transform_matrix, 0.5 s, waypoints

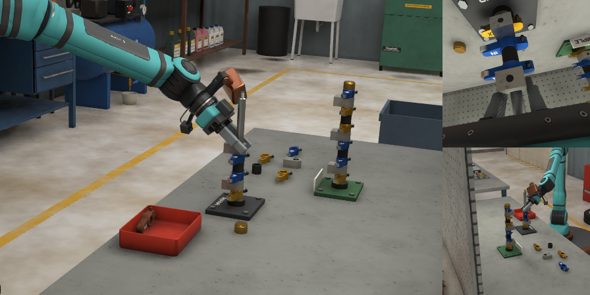R 418 536 158, 73 22 -64, -29 96 0, 32. Camera 1331 -882 615, -55 79 -26, 81 58 5
matrix: -0.615 -0.292 0.733 0.418 -0.189 0.956 0.222 0.536 -0.766 -0.002 -0.643 0.158; gripper: 0.032

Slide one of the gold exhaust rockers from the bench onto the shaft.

matrix: -0.616 -0.289 0.733 0.411 -0.186 0.957 0.222 0.534 -0.766 0.000 -0.643 0.164; gripper: 0.058
